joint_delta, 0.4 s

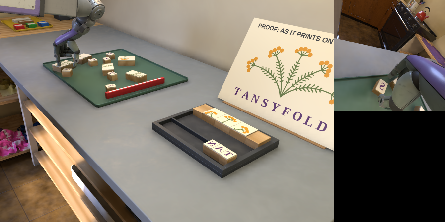R joints -19 77 109 31 -97 -123, 497 246 52, 0 0 -100, -76 65 0, 23, tips 15 19 122, 15 76 123, 6 36 87, -8 32 78, -18 33 70. Torso joints 710. Base. Camera 99 -868 443, 55 70 -46, 79 -61 2

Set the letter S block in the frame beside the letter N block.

R500484502499514492500t500500500i500499500m500499500r500500500l501500501 B500500500
